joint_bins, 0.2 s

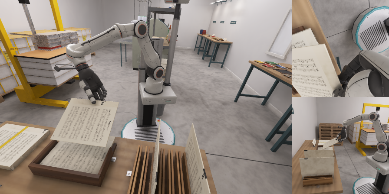R joints 65 22 90 -115 -98 -59, 474 -411 220, 86 40 -32, -40 15 -90, 0, tips 22 57 176, 31 76 178, 6 75 177, -17 68 171, -39 73 155. Torso joints 453. Camera 1087 -243 616, -85 15 -51, 14 99 5

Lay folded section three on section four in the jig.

134 135 126 131 126 111 0 128 128 128 128 128 128 128 128 128 128 128 128 128 128 128 128
